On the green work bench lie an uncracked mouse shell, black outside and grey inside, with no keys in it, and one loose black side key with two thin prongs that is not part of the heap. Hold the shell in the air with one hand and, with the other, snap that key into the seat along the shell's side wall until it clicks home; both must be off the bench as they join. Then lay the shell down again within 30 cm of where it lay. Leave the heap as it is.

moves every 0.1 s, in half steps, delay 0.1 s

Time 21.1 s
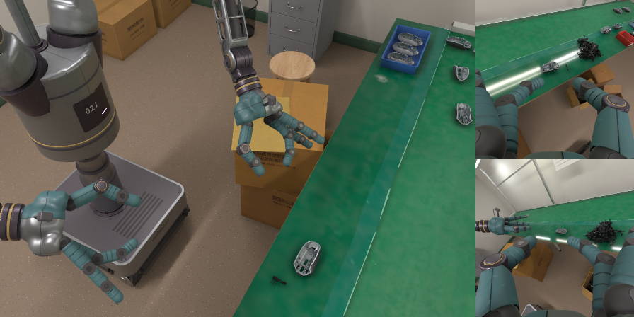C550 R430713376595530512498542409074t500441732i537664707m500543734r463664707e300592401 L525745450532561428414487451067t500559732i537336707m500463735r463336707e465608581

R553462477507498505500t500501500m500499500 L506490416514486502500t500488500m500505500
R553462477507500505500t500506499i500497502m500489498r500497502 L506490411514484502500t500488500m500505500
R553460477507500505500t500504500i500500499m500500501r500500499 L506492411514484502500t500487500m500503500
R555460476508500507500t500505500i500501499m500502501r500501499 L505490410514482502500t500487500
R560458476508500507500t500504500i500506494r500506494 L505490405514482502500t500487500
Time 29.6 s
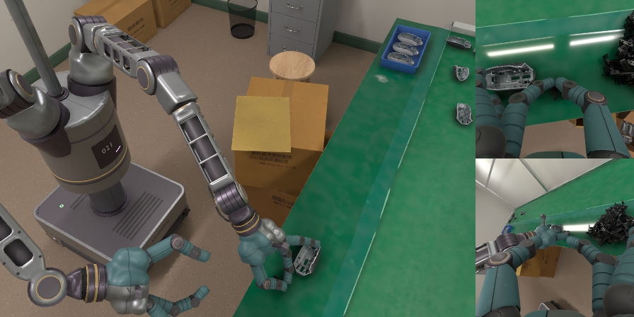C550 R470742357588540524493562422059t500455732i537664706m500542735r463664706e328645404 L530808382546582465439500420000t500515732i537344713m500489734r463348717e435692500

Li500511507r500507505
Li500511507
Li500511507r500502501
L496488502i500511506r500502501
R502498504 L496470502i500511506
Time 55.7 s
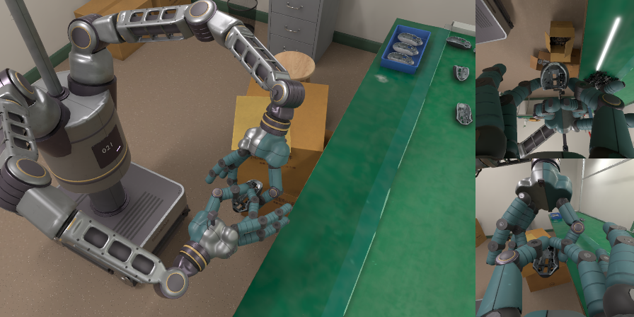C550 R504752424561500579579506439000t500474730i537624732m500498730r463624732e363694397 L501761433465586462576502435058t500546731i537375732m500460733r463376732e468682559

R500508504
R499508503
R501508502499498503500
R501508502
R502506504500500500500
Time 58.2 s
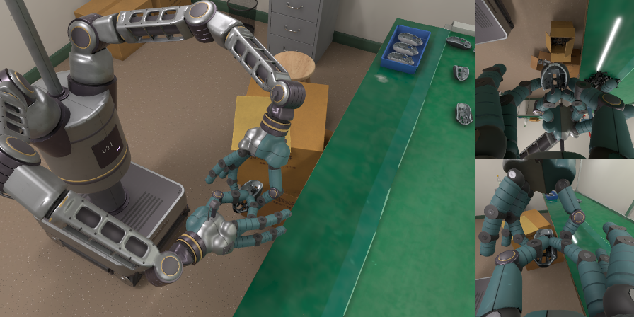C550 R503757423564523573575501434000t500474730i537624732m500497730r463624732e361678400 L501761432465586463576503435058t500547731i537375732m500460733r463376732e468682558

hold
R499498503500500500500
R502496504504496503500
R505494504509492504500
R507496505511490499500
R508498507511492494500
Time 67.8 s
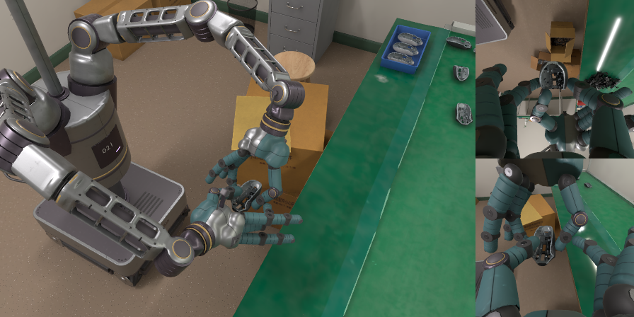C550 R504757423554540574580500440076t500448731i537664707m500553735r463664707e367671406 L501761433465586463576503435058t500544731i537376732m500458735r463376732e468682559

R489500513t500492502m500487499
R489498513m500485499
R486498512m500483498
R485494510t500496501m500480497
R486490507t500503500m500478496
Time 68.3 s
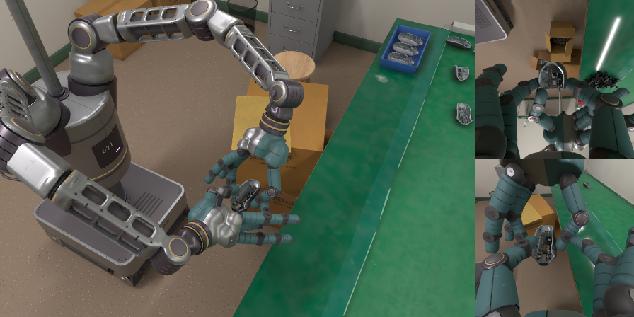C550 R502757423555540573580500439082t500441733i537664707m500552736r463664706e366669406 L500761433465586462576502435058t500543731i537376732m500457735r463376732e469682560

R485484506t500504500m500475496
R482480505t500505500m500474495
R481474503t500505499m500473494
R482470500t500505499m500477494 Lt500484496m500537487
R485470488t500506499m500504500
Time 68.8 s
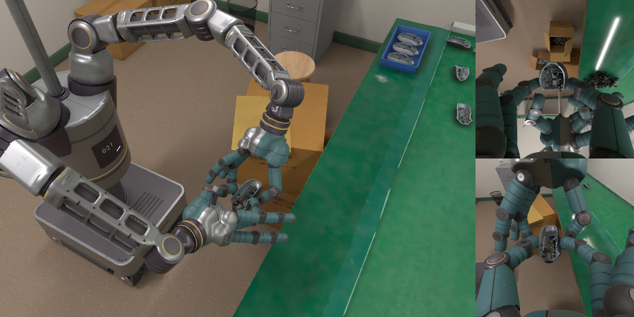C550 R499753423555541573580500440052t500447732i537664707m500527732r463664706e363666406 L501761432465586462576502435058t500544731i537376732m500458735r463376732e469682560

R483472484t500506500m500514503
R487482493t500506500m500515504 Lt500480495
R495490498t500505500
Rt500505500
hold
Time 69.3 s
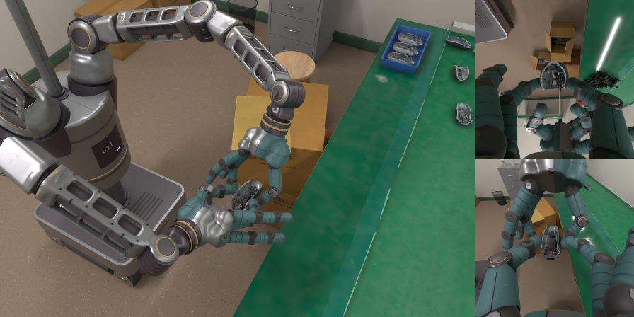C550 R496749420555541573580500440056t500454732i537664707m500539735r463664706e361663406 L501761432465586463576503435058t500545731i537376732m500459734r463376732e468682558

Rm500501500
R496496502500498496500
R495498498497498490500
R491502496493496483500
R489502492492494475500
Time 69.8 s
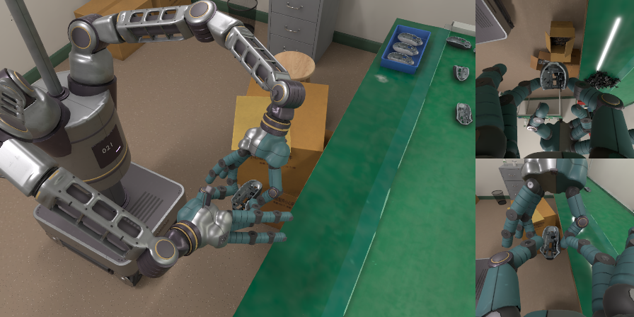C550 R496749419555539574581496441054t500457732i537664707m500540735r463664706e360664405 L501761432465586463576503435058t500545731i537376732m500459734r463376732e468682558

R488504490491492469500
R486506487490490467500
R486506487490490467500
R486504487490490467500
R487504489490490467500
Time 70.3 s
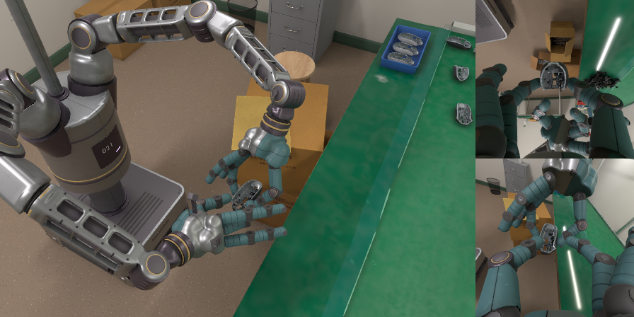C550 R493751416559530575580467450054t500457732i537664707m500540735r463664706e355671400 L501761432465586463576503435058t500545731i537376732m500459734r463376732e468682558

R488504490490492467500
R488508490490492467500
R489508492491492466500
R491510491491494466500
R492512493490496467500
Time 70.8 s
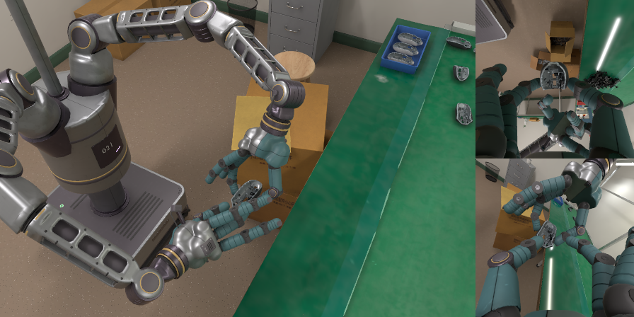C550 R491753413560520577570440461054t500457732i537664707m500540735r463664706e351681394 L501761432465586463576503435058t500545731i537376732m500459734r463376732e468682558

R491512496489496465500
R492512497489496465500
R494516497490498467500e500554491
R496516497490500467500
R495518498487500466500
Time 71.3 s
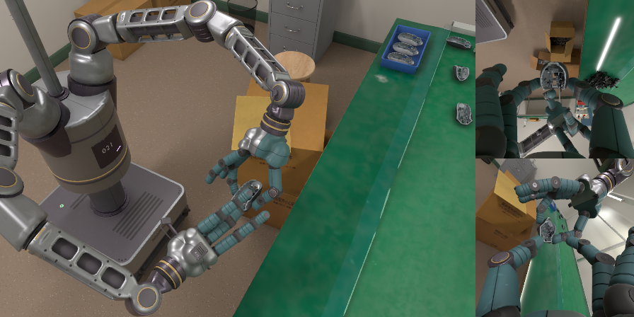C550 R489757411562509578548418471054t500457732i537664707m500540735r463664706e348693391 L501761432465586463576503435058t500545731i537376732m500459734r463376732e468682558

R494518501487498466500
R496516500490498467500
R496518500490498467500
R502518508490500467500
R512518519490500472500
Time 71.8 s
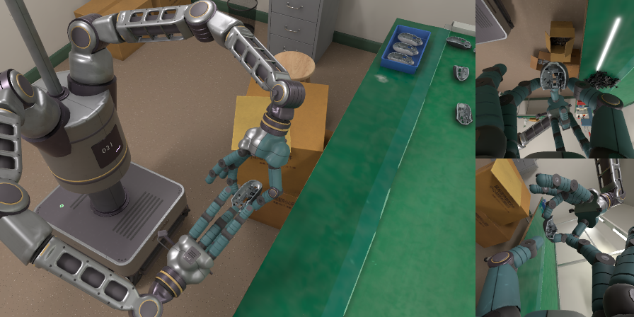C550 R488762410562499578521404482054t500457732i537664707m500540735r463664706e347707389 L501761432465586463576503435058t500545731i537376732m500459734r463376732e468682558

R524516537494500480500
R534510548
R536504551
R534498548
R528496542498502501500
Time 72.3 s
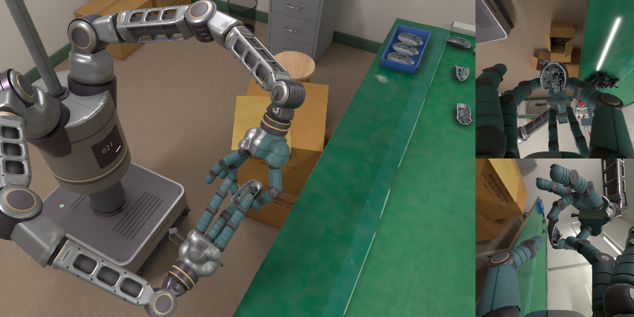C550 R495766420561494579509402485054t500457732i537664707m500540735r463664706e352716391 L501761432465586463576503435058t500545731i537376732m500459734r463376732e468682558

R524494537
R516494526
R507494514
hold
hold
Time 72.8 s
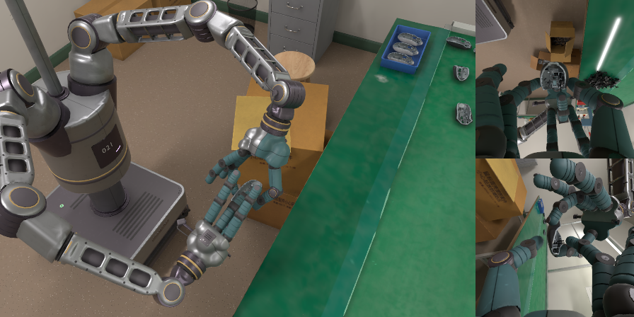C550 R500766426562495578509401486054t500457732i537664707m500540735r463664706e354715392 L501761432465586463576503435058t500545731i537376732m500459734r463376732e468682558

hold
R498494501t500505500m500495500
R497492499
Rt500505500m500495500
Rt500505500m500495500
Rt500505500m500495500
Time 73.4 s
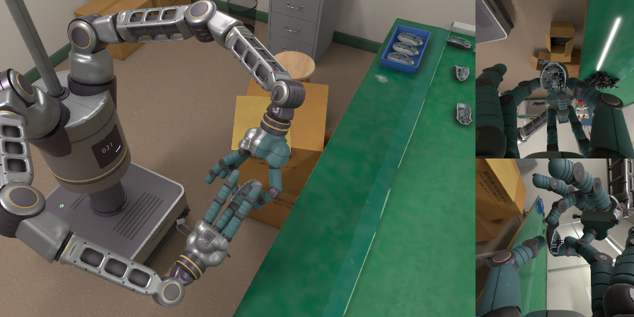C550 R500765425562495578509401486045t500462732i537664707m500535735r463664706e354714392 L501761432465586463576503435058t500545731i537376732m500459734r463376732e468682558

Rt500505500m500495500
Rt500505500m500499500
Rt500501500m500499500
Rt500502499i500498502m500494498r500498502
Rt500505498i500491507m500488496r500491507
Rt500509497i500490508m500482494r500490508
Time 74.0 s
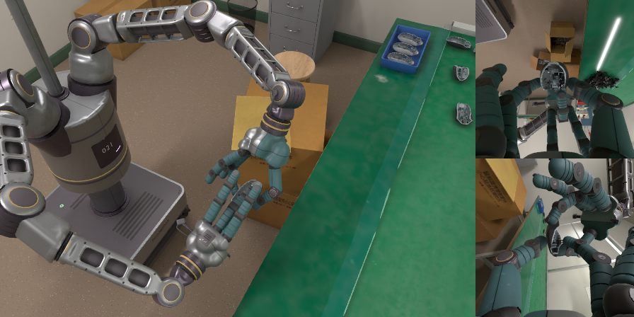C550 R500765425562495578509401486037t500467732i537664707m500533735r463664707e354714392 L501761432465586463576503435058t500545731i537376732m500459734r463376732e468682558

Rt500510497i500490508r500490508
Ri500490507r500490508
Rt500510497i500490507r500490507
Ri500489507r500489507
Ri500489507r500489507
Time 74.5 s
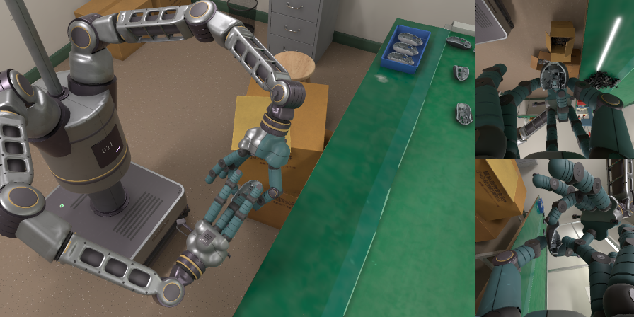C550 R500765425562495578509401486033t500468732i537648719m500529734r463648719e354714392 L501761432465586463576503435058t500545732i537376732m500459734r463376732e468682558

Ri500489506r500489506
Ri500489506r500489506
Ri500489506r500489506
Ri500490505r500490505
hold
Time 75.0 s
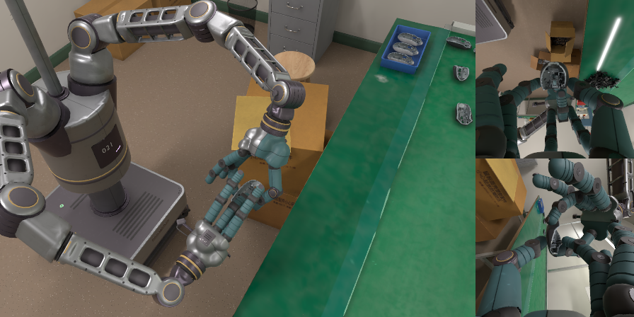C550 R500765425562495578509401486033t500468732i537632729m500529734r463632729e354714392 L501761432465586463576503435058t500545732i537376732m500459734r463376732e468682558

Ri500496502
hold
hold
Rr500499500
hold
hold
hold
Rm500486496
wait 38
Lt500481495m500536487
hold
hold
hold
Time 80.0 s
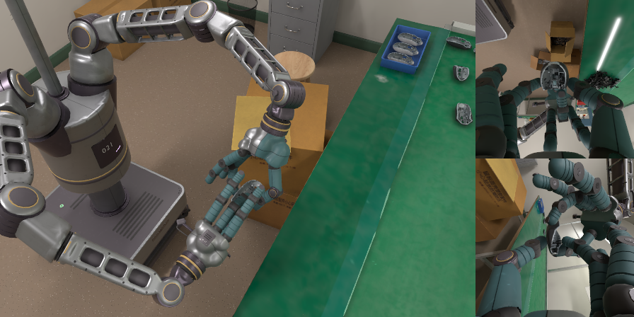C550 R500765425562495578509401486033t500468731i537624732m500530734r463624732e354714392 L501761432465586463576503435058t500546732i537376732m500459734r463376732e468682558

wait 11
Rt500510497
hold
hold
hold
hold
hold
Rt500506498m500491498
Rt500501500m500498500
Rt500499500m500501500
Rt500498500
Rt500498500m500501499
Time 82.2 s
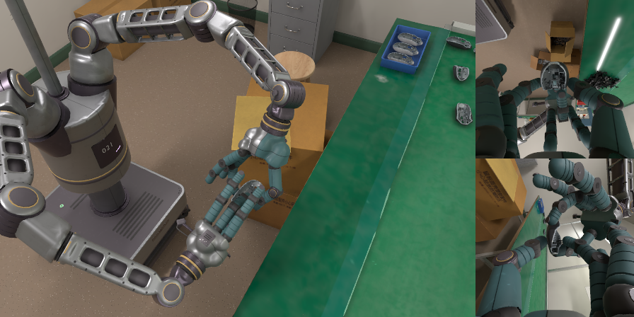C550 R500765425562495578509401486036t500467732i537624732m500532735r463624732e354714392 L501761432465586463576503435058t500546732i537376732m500460734r463376732e468682558

Rt500497500m500502500
Rt500493500i500511494m500507500r500511495
Rt500488500i500522488m500511500r500525486
Rt500490500i500522487r500526485
Ri500521486r500525483
Ri500517488r500515489
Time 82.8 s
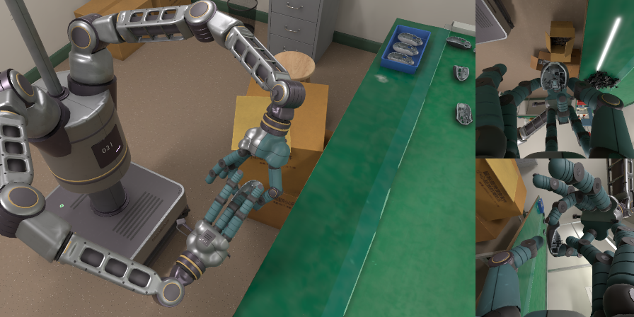C550 R500765425562495578509401486057t500456732i537643722m500542735r463645721e354714392 L501761432465586463576503435058t500546732i537376732m500460734r463376732e468682558

Ri500513491r500511491
R495496498i500510493r500506495
R484496486r500504497
R473498469i500502498
R463500454i500501499r500501499
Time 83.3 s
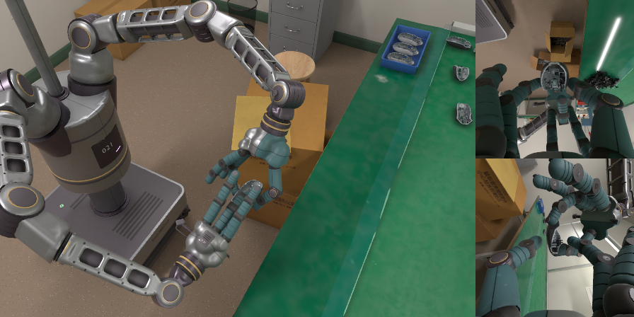C550 R499765424562495578509401486061t500454732i537663708m500544735r463663707e353714391 L501761432465586463576503435058t500546732i537376732m500460734r463376732e468682558

R454500447
R449498441i500503497
R444496436 L503500501500498500500
R437494431 L517512493500492500500
R434492429i500504496 L534526487497484499500
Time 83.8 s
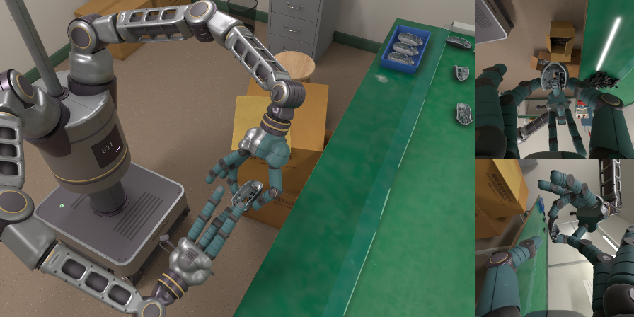C550 R487766410563495578509401486061t500454732i537661709m500544735r463664706e346715389 L501761432465586463576503435058t500546732i537376732m500460734r463376732e468682558

R434492429 L552542480497474499500
R443490437 L565552473495468498500
R455490451 L574558468494464497500
R471492470 L577562467494462497500
R486494489 L578560468495462496500
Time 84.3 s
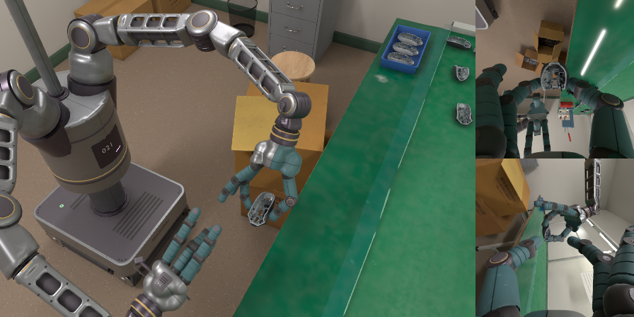C550 R472765393563495578510401486061t500454732i537661709m500544735r463664706e339716387 L515772425474585454588502453058t500546732i537376732m500460734r463376732e469690554

L579560466495460494500
L576560465495460494500
R500494504 L571560468495464494500
L557558475495472494500
L539558484496478493500
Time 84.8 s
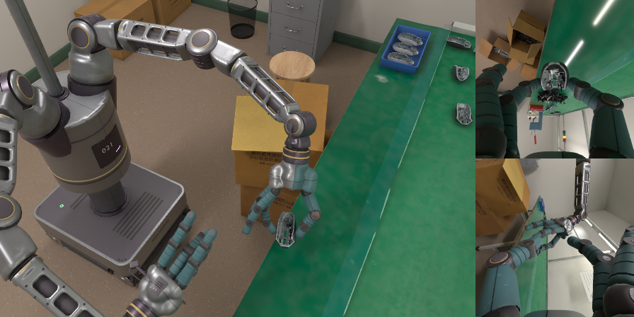C550 R470764391562495578509401486061t500454732i537661710m500544735r463664706e339716387 L535789416490584446599501483058t500546732i537376732m500460734r463376732e467702545

L521550493
L508542498
L504534503498496496500
L499534503
R499496503 L497532504
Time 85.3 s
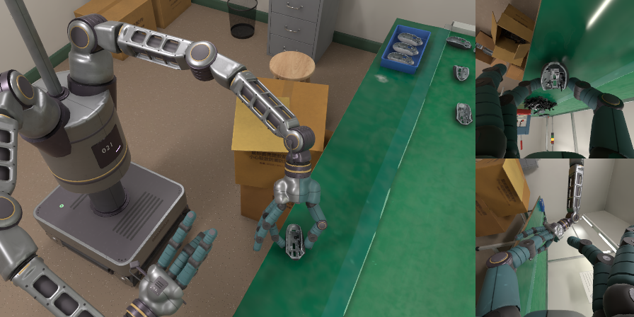C550 R470764391562495578509401486061t500454732i537661710m500544735r463664706e339716387 L541802413497583445600498493058t500546732i537376732m500460734r463376732e466711541

L499526503
L499512503
L497500504
hold
hold
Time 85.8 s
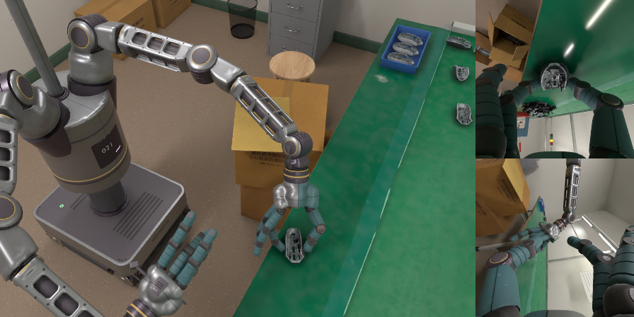C550 R470764391562495578509401486061t500454732i537661710m500544735r463664706e340717387 L541807413498583444600498494058t500546732i537376732m500460733r463376732e466714541

Lt500486497m500523493
Lt500497499m500506499
Lt500501500m500499500
Lt500501500m500499500
Lt500501500m500499500
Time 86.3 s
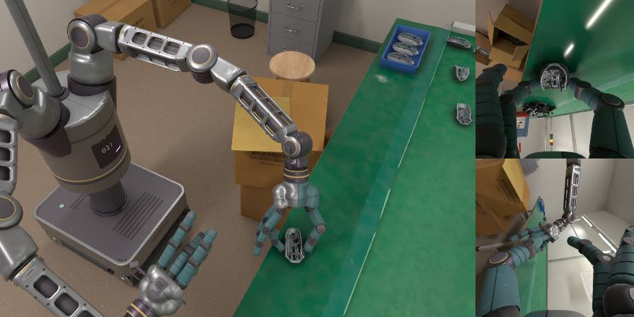C550 R470764391562495578509401486061t500454732i537661710m500544735r463664706e340717387 L541808413499583444600498494063t500548732i537376732m500457734r463376732e466713542

Lt500502500m500499500
Lt500506500i500489495m500494500r500489494
Lt500513500i500475486m500486500r500478488
Lt500514500i500474485m500482500r500478487
Lt500508500i500475484m500483500r500479486
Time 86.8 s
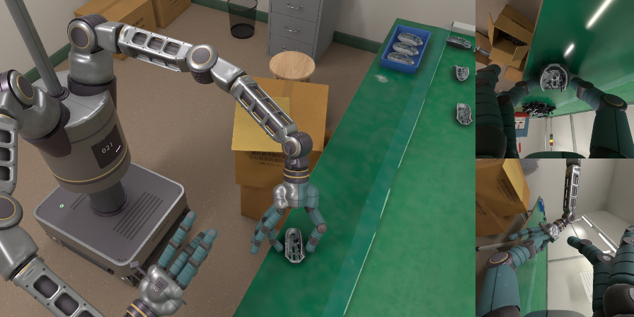C550 R470764391562495578509401486061t500454732i537661710m500544735r463664706e340717387 L541808413498583444600498494080t500557732i537360724m500448734r463361725e466714541

Li500484489m500487500r500482487
Li500490491
Lt500499500i500495495m500496501r500491493
Lm500499501r500495496
Lm500501501
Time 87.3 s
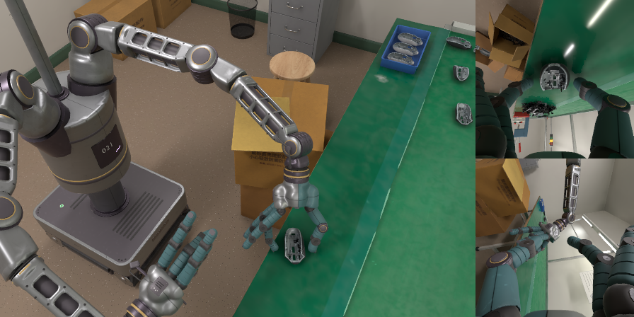C550 R470764391562495578509401486061t500454732i537661710m500544735r463664706e340717387 L541808413498583444600498494099t500562732i537338708m500435734r463339709e466714541

Lm500502501r500498498
L497494504m500503501
L499478503m500504501
L499458503m500505500
Re509510504 L497434508e499466498
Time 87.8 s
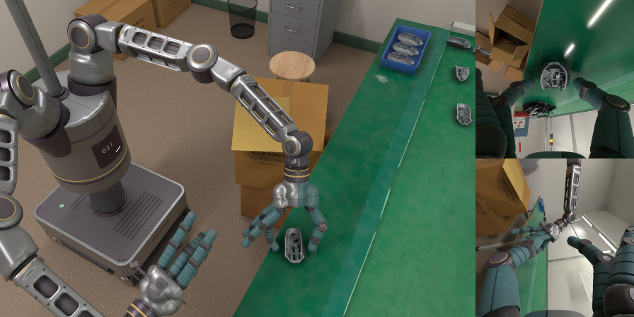C550 R470764391562495578509401486061t500454732i537661710m500544735r463664706e340717387 L541806413498583444600498494095t500561732i537337707m500438735r463336707e466713542

L498420517e503454510
L500408530e507448521
L501400536
L500402538
L499412532
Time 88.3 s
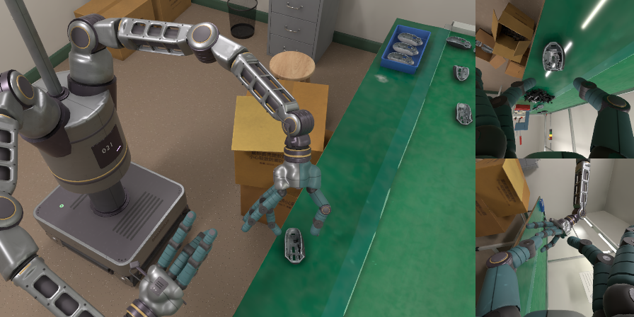C550 R470764391562495578509401486061t500454732i537661710m500544735r463664706e340716387 L541785418500583444600497495093t500561732i537337707m500440735r463336706e469698550

L499432528
L498452519
R499496503 L498476510
hold
hold
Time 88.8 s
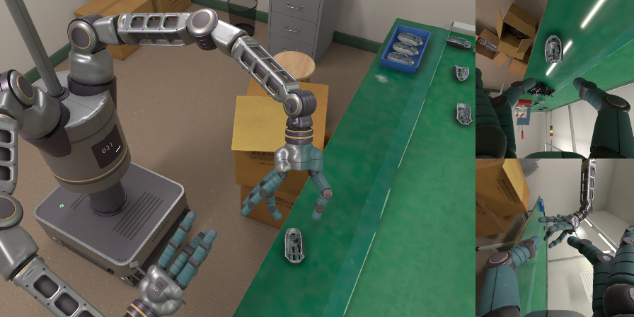C550 R470764391562495578509401486061t500454732i537661710m500544735r463664706e340717387 L541773423499583445600497494093t500561732i537337707m500440735r463336706e469689556

hold
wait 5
L496494502
hold
hold
hold
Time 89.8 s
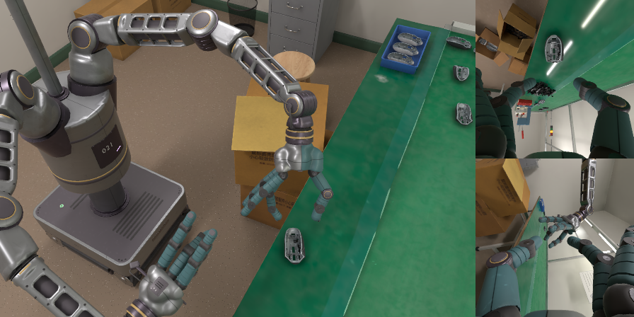C550 R470764391562495578509401486061t500454732i537661710m500544735r463664706e340717387 L541773422498583444600498494093t500561732i537337707m500440735r463336706e469689556

hold
hold
hold
hold
hold
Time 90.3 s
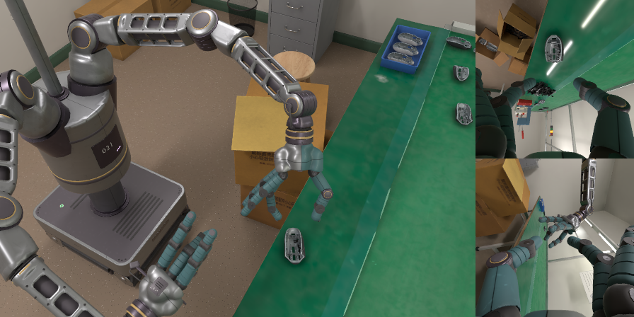C550 R470764391562495578509401486061t500454732i537661710m500544735r463664706e340717387 L541773422498583444600498494093t500561732i537337707m500440735r463336706e469689556

hold
hold
hold
hold
hold
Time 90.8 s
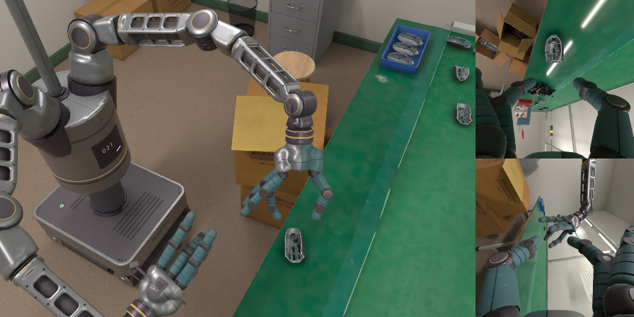C550 R470764391562495578509401486061t500454732i537661710m500544735r463664706e340717387 L541773422498583444600498494093t500561732i537337707m500440735r463336706e469689556

done
